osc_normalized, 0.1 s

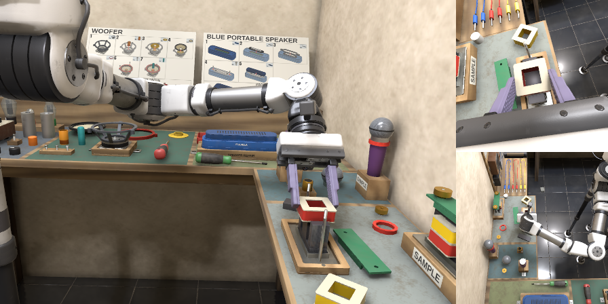R 648 -82 82, -21 -67 -71, -95 30 0, 54. Base. Camera 316 -563 329, 32 90 -29, 94 -32 5

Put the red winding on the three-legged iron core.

[0.000, 0.000, 0.000, 0.000, 0.000, 0.000, 0.20, 0.000, 0.000, 0.000]
